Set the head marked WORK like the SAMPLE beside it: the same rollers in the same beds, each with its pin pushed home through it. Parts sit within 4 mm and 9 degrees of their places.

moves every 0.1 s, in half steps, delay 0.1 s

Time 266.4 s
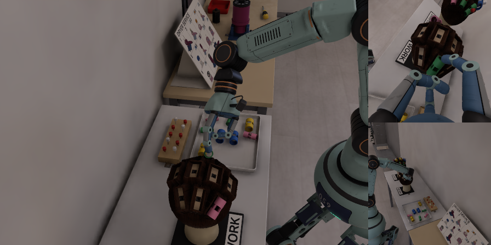C542 R509661404480569430402491519051t500529603i531518647m469518647e596580420

R500502500
R501502503
hold
hold
hold
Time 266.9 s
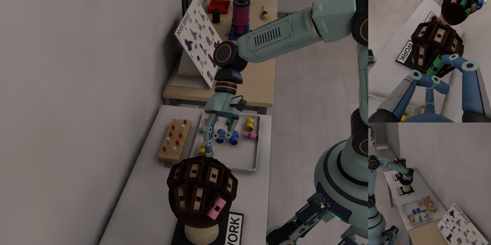C542 R509661404480569430402491519051t500529603i531518647m469518647e596580420

R499500494508502498500
R498498492517504496500
R498498492514502497500i495499499m500499500
R497502493
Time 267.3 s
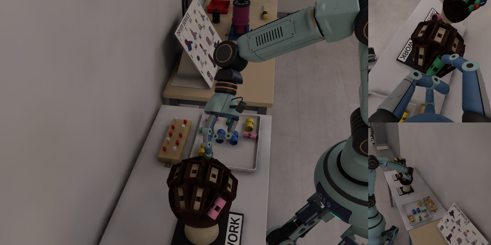C542 R509661403480574436402491520051t500529603i531518647m469518647e598579419

R499504494503500499500
R500504496503500499500m503499500
Rt500500499m504500500
Rm506500499
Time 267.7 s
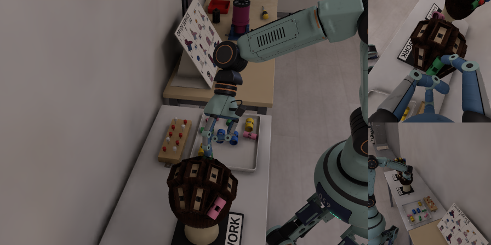C542 R509662402481576438402491520051t500529603i530518646m467517647e598579419

hold
hold
Ri504502500m496502500
Rm495502500
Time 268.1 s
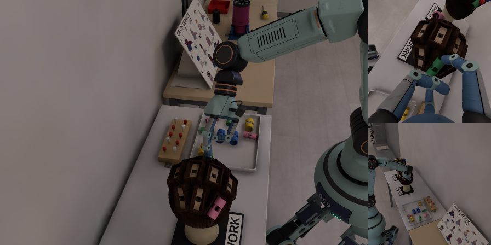C542 R509662402481576438402491520051t500529602i531518646m468518647e598579419

Ri504503500m495502500
Ri504502500
Ri502501500m500501500
hold
hold
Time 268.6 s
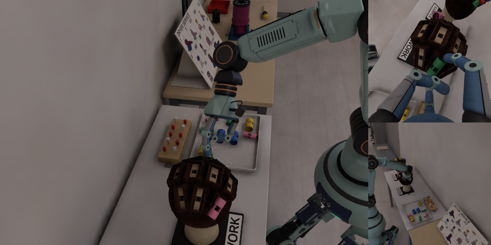C542 R509662402481576438402491520058t500529602i536520646m464521647e598579419

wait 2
R502490508
R505482515502500501500
R508478517504498505500t500500499
R509476515508492510500t500499500
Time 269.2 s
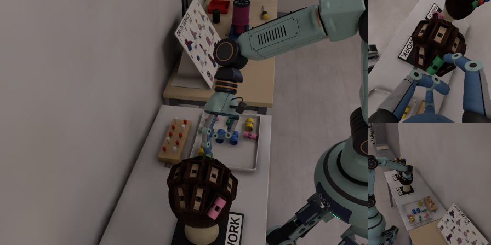C542 R510659405480576439402489519058t500529602i536520646m464521647e600579418

R506476509514488516500t500500501
R506476501518484520500
R506478490521482523500
R506482483523480524500
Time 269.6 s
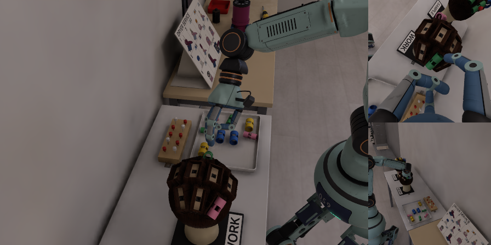C542 R511654406476580445403476508058t500529603i536520646m464521647e607577416

R504486479522480521500t500500499
R502490478522480521500
R502492478522480521500
R502492478523480519500t500500501
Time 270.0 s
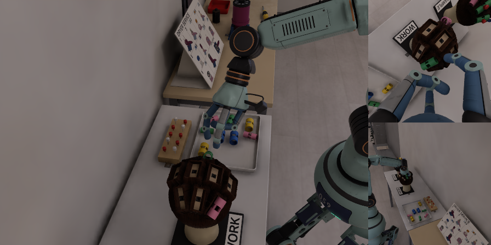C542 R511652401470584455409461487058t500529602i536520646m464521647e615576415

R502494478526480519500
R502496478524478517500
R502496478524478517500
R501498479526478516500t500500499
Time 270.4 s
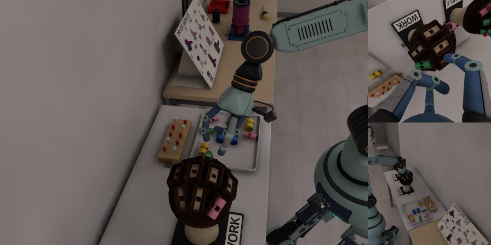C542 R512650397465587466419453464058t500529603i536520646m464521647e620576416

R501498479527478514500
R499498478527478514500
R499498478527478514500t500500501
R501500479528478512500
